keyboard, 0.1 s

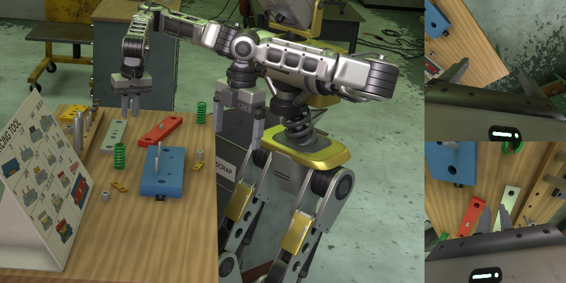R -192 707 1874, -4 99 10, -91 0 -41, 19. L 97 568 1413, 0 100 0, 69 0 -72, 110. Base. Camera 833, 3 38 92, 100 -7 0

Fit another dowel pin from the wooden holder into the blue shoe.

R> a17 r1 w15 i1 e1 z7
